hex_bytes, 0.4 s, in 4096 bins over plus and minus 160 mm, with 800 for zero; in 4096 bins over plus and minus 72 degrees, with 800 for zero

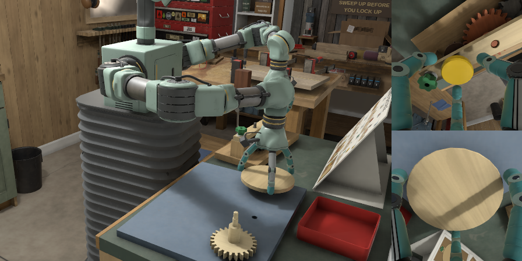R 222 503 995, 0 100 0, 7 0 100, 142, tips 0 -86 145, 72 40 146, -72 40 146. L 306 430 1392, 1 100 0, -57 0 -82, 70, tips 0 43 147, 37 -21 147, -37 -21 147. Base. Camera 565, 1 35 94, 100 -4 0

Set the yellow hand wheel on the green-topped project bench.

8107F978A80080381E0008007837A68788587A57898587A5800800800800800800820800800800800800800800800800800800800
